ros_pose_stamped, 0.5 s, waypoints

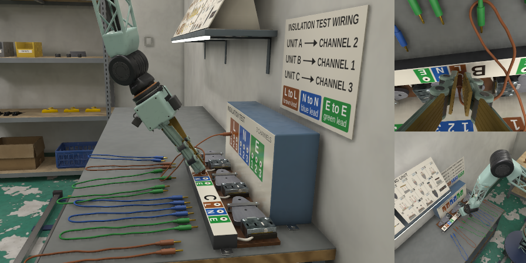R 756 378 66, 56 -6 -83, 24 97 9, 11. Base. Camera 620 -579 404, 14 96 -24, 99 -14 1
pose: {position: {x: 0.7565, y: 0.3781, z: 0.0664}, orientation: {x: 0.129, y: 0.947, z: 0.006, w: 0.294}}
gripper: {position: 0.0108}
base: {forward: 0.0000, left: 0.0000, turn_left: 0.000}

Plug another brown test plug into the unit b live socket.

pose: {position: {x: 0.7555, y: 0.3782, z: 0.0679}, orientation: {x: 0.128, y: 0.951, z: 0.010, w: 0.282}}
gripper: {position: 0.0000}
base: {forward: -0.0001, left: 0.0006, turn_left: 0.000}
